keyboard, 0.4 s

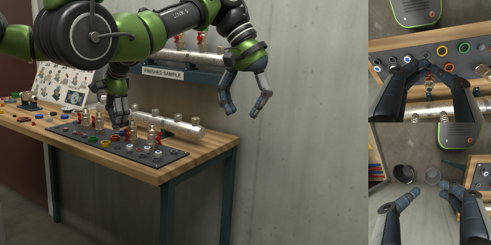R 135 180 751, -1 100 0, -84 0 54, 37, tips 0 -28 146, 12 27 147, -12 27 147. L -195 295 1007, 0 100 0, -63 0 78, 1, tips 0 9 145, 12 -10 146, -12 -9 146. Base. Camera 375, 1 28 96, 100 -3 0

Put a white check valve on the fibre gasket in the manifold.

L> a28 r29 w78 i1 j1 x1 thumb 0 -2 -1 index 0 2 -1 middle 0 2 -1
